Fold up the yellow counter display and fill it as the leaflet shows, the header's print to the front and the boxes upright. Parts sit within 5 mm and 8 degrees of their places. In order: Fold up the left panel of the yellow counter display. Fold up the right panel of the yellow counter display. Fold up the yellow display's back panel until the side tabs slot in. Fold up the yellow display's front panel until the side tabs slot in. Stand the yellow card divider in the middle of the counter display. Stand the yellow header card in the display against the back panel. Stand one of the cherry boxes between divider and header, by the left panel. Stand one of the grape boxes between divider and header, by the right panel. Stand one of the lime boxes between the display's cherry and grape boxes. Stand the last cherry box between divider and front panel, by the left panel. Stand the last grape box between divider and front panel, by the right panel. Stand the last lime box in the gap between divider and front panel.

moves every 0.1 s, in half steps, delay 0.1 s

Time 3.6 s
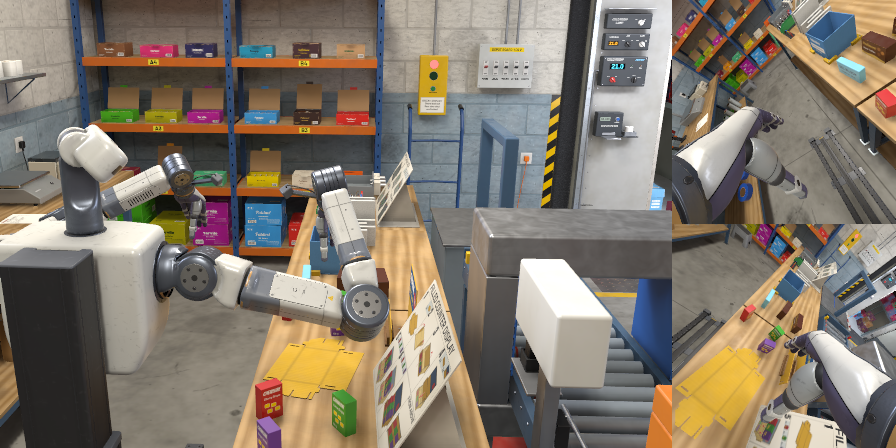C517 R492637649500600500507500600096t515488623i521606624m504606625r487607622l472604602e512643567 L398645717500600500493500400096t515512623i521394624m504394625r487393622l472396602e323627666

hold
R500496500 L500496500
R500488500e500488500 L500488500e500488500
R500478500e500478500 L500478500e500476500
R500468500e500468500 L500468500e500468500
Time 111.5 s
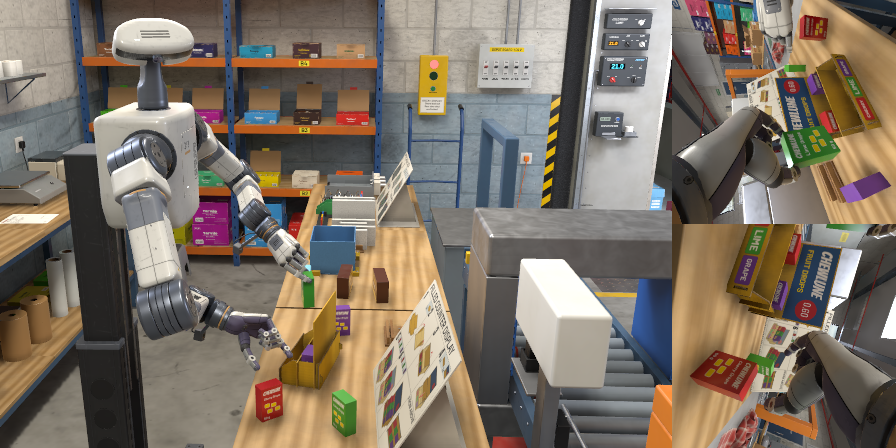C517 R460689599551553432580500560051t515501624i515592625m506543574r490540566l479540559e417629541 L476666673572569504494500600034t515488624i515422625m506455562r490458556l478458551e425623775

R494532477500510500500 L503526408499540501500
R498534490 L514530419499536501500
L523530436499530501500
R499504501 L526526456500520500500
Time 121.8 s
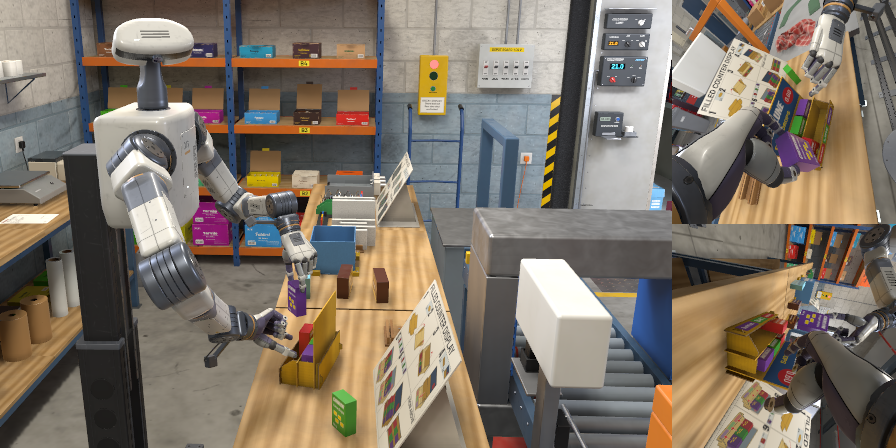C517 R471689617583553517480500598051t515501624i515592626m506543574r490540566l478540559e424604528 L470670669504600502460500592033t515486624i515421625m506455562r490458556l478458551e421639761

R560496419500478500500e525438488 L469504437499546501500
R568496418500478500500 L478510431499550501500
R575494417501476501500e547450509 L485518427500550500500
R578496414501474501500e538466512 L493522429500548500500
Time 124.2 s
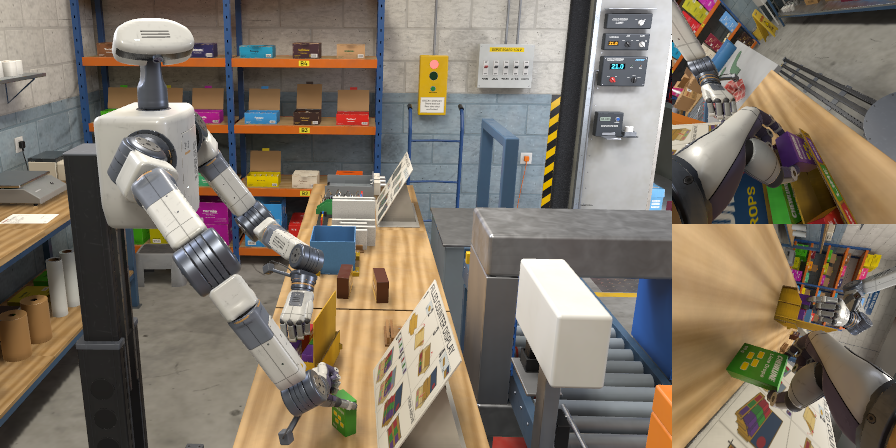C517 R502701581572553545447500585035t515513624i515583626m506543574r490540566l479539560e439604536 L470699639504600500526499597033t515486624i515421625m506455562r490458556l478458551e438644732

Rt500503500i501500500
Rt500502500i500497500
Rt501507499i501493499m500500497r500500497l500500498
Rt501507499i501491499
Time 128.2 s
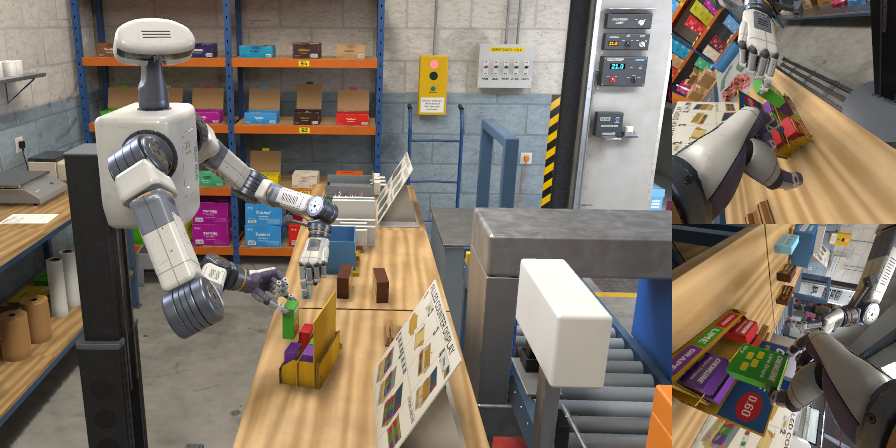C517 R469674652582553479524500597033t515514624i515580625m506545563r490542556l478542550e431636557 L481678694505600499526500597049t515497624i515410626m506456574r490460566l479461560e429624772

R533516512500504500500 L512490537
R525512497t501509500r500501500 L507494521
R511504497 L504498507
hold
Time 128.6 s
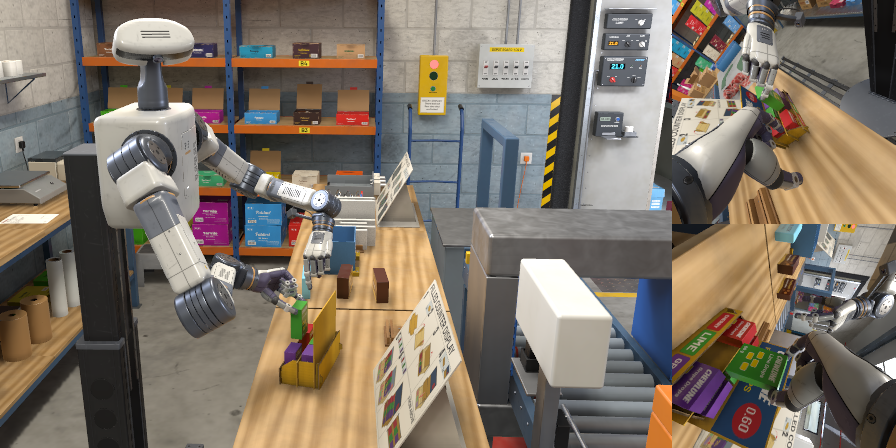C517 R473677653582553478526500596034t516514624i515580625m506545563r490543556l478542550e433636559 L483677700505600499526499597049t515497624i515410626m506456574r490460566l479461560e428622774

R500500500
L499500501
hold
R500504500
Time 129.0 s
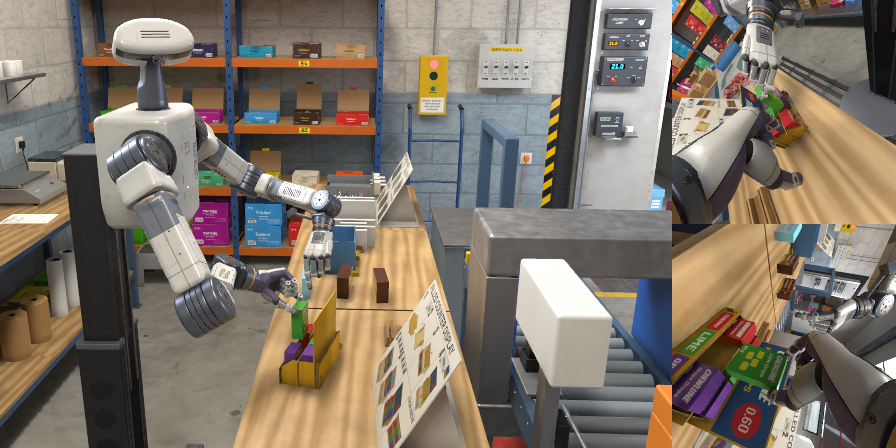C517 R473677653582553478526500597033t516514625i515580625m506545563r490543556l478542550e433636559 L483677700505600500526499597049t515497624i515410626m506456574r490460566l479461560e428622774

R501522501500502500500
R501540501499504499500
R501550501
R499554501
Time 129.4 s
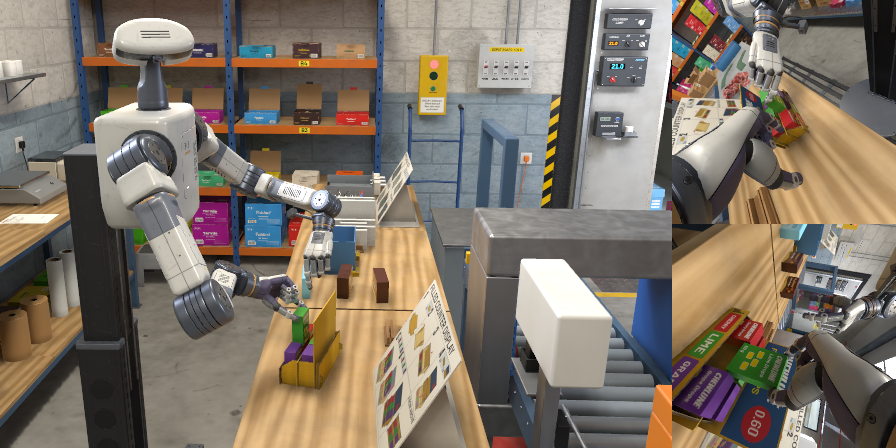C517 R474684653582552476528501596033t516514625i515580625m506545563r490543556l478542550e431639561 L483677700505600500526499597049t515497624i515410626m506456574r490460566l479461560e428622774

R500556500
R499552499
R499544499
R500530500
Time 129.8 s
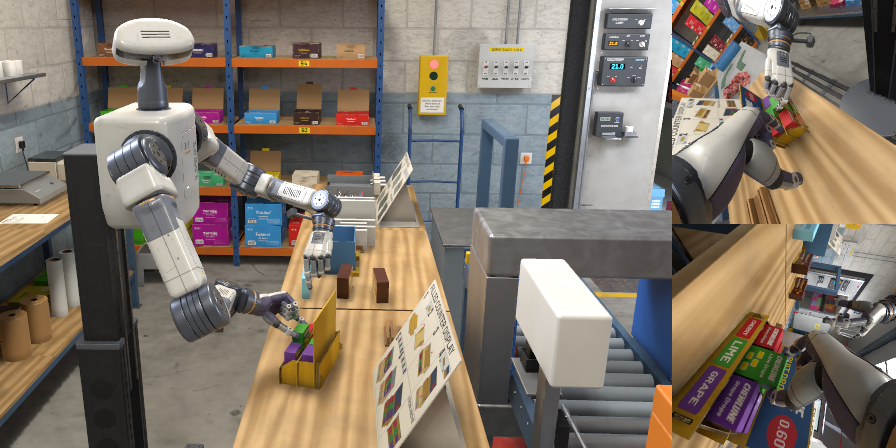C517 R474695653582552476528501596033t516514625i515580625m506545563r490543556l478542550e429641563 L483677700505600500526499597049t515497624i515410626m506456574r490460566l479461560e428622774

R500516500
hold
hold
Ri500492500
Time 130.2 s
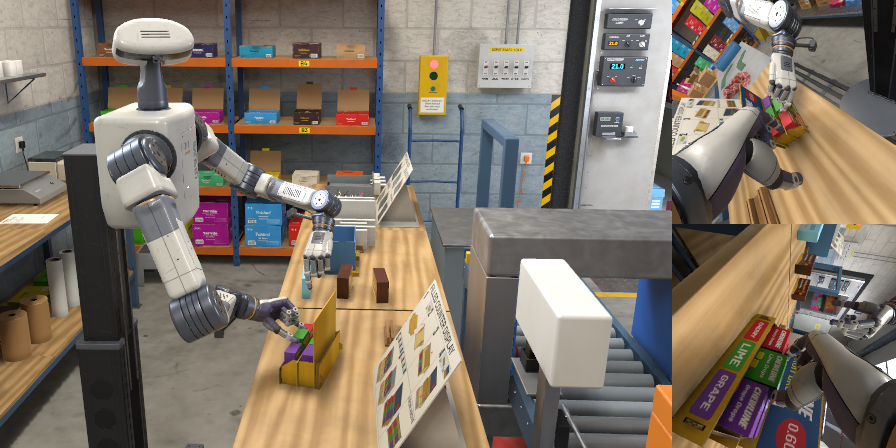C517 R474697653582552476528501596033t515514625i515580625m506545563r490543556l478542550e428642564 L483677700505600500526499597049t515497624i515410626m506456574r490460566l479461560e428622774

Rt500504500i500496500
Rt500499500i501500500
Rt500497500i500502500
Rt500496500i500504500
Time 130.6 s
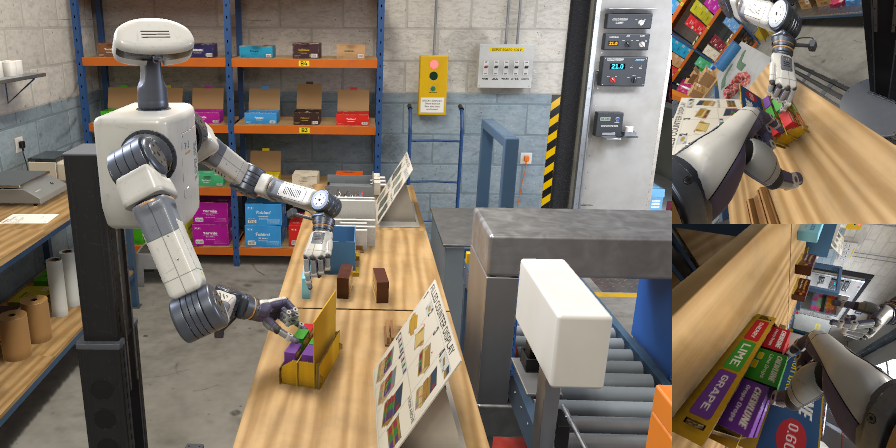C517 R474697653582552476528501596036t515512625i515581625m506545563r490543556l478542550e428642564 L483677700505600500526499597049t515497624i515410626m506456574r490460566l479461560e428622774

Rt500490500i500510500m500499503r500498502l500499502
Rm500498507r500497504l500499503
Rt500494500i500505500m500498507r500498507l501498506
Rm500499507l500499503
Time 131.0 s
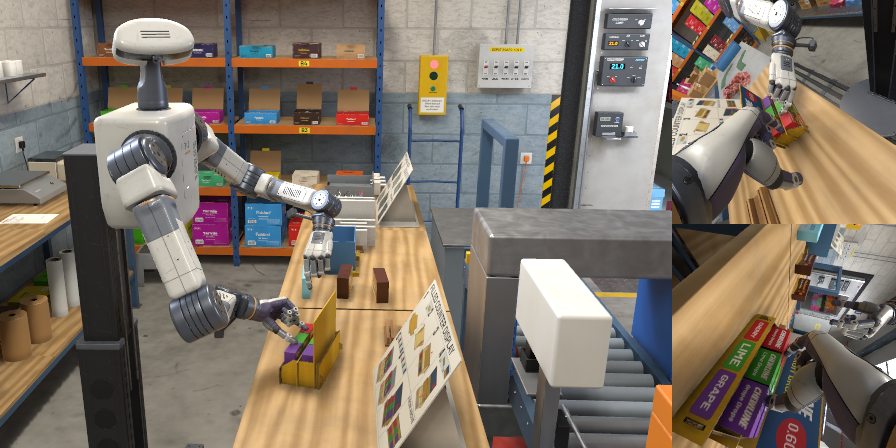C517 R474697653582552476528501596048t515504625i515591625m506543568r490540560l478541554e428642564 L483677700505600500526499597049t515497624i515410626m506456574r490460566l479461560e428622774

Ri500499500m500500505r500500503
R501498501r500500502l500500502
R492482503m500501502r500500502
R477456506500496500500
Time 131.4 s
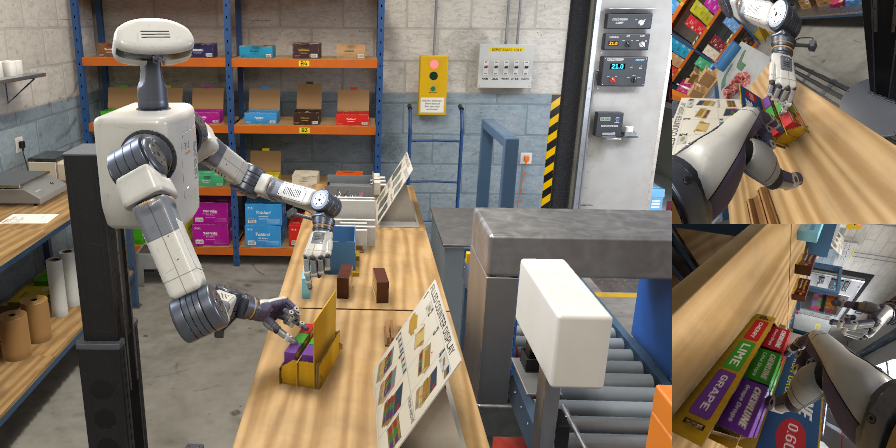C517 R473695654582552476528501596048t515503625i515590625m506543573r490541564l478540557e428641564 L483677700505600500526499597049t515497624i515410626m506456574r490460566l479461560e428622774

R464448482500492500500m500500501r500500502l500500502
R460454444500488500500
R465466410500486500500
R472472394500484500500 L500500497
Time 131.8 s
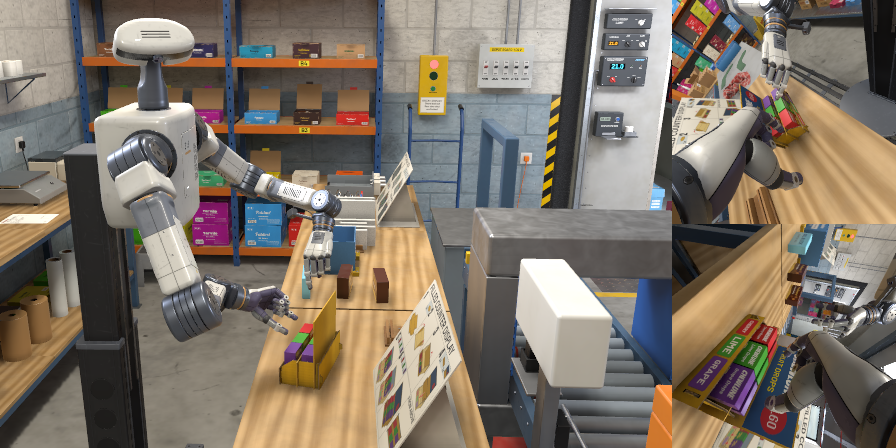C517 R465686644583553483520501598048t515503625i515590625m506543574r490541566l478540559e425633549 L483677700505600499526499597049t515497624i515410626m506456574r490460566l479461560e428622774

R479476393500484500500l501499501
R480478394500486500500
R480478400500486500500
R482480413500488500500
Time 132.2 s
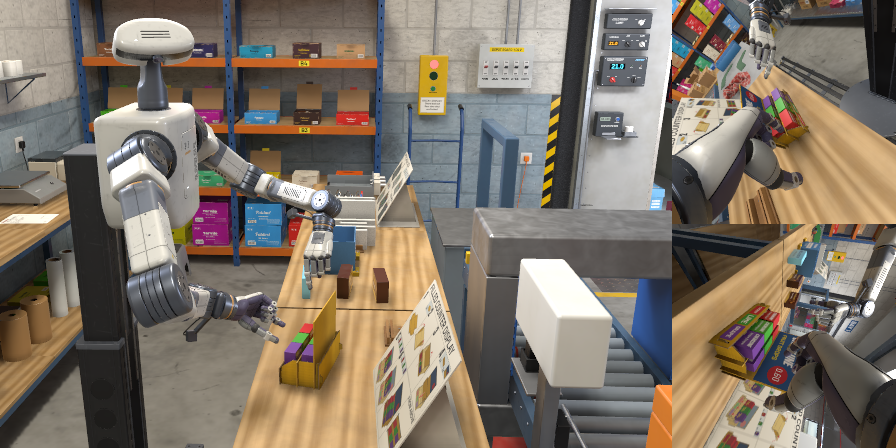C517 R461681621585553493508500600048t515503625i515590625m506543574r490540566l479539560e415613529 L483677700505600500526499597049t515497624i515410626m506456574r490460566l479461560e429622774

R486484425500490500500
R489488439500492500500
R494494463
R498498484500498500500
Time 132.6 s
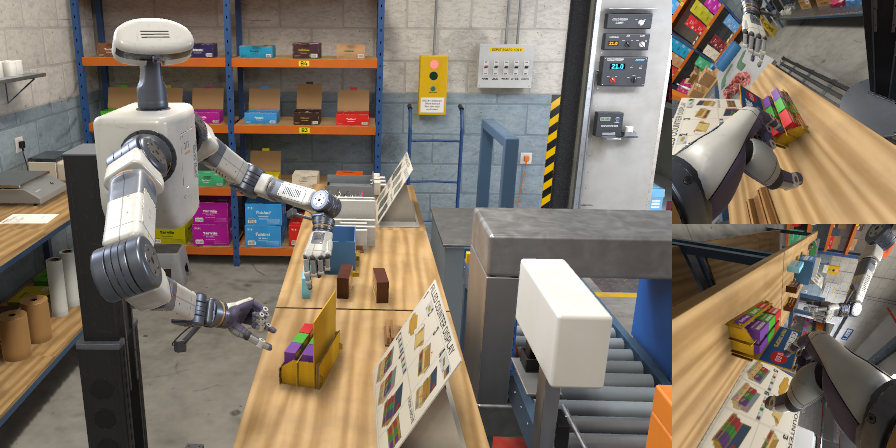C517 R458678609585553498503500600048t515503625i515590625m506543574r490540566l479539560e407600521 L483677700505600500526499597049t515497624i515410626m506456574r490460566l479461560e429622774

R500500494
hold
R500500500
hold
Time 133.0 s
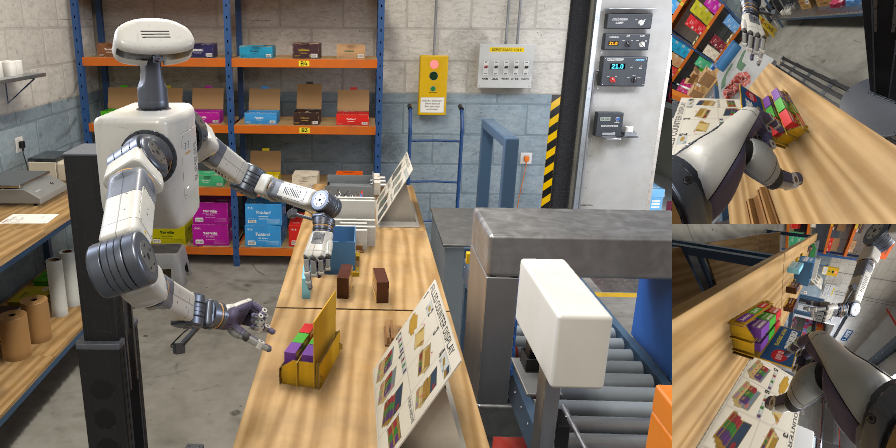C517 R458678608585553498502500600048t515503625i515590625m506543574r490540566l479539560e407599521 L483677700505600500526499597049t515497624i515410626m506456574r490460566l479461560e429622774

hold
hold
hold
hold
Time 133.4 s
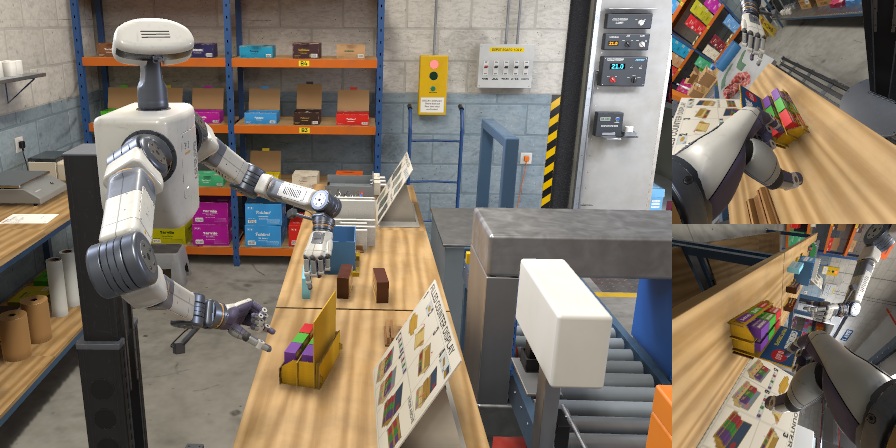C517 R458678608585553498502500600048t515503625i515590625m506543574r490540566l479539560e407600521 L483677700505600500526499597049t515497624i515410626m506456574r490460566l479461560e429622774

hold
hold
hold
hold
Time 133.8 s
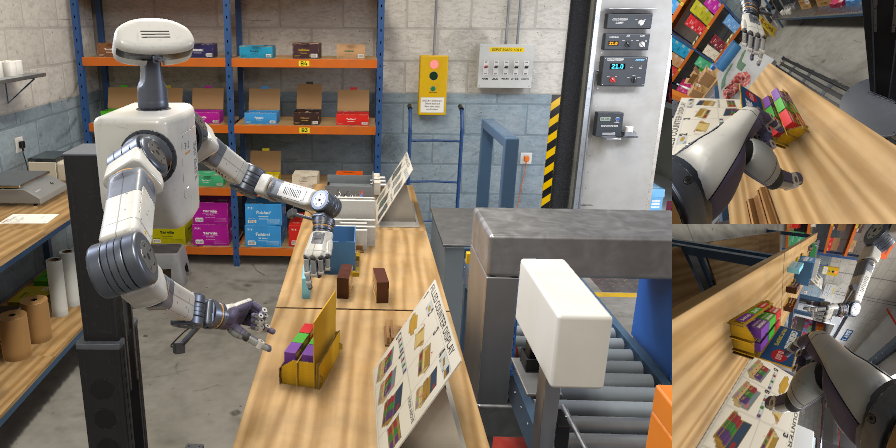C517 R458678608585553498502500600048t515503625i515590625m506543574r490540566l479539560e407600521 L483677700505600500526499597049t515497624i515410626m506456574r490460566l479461560e429622774

done
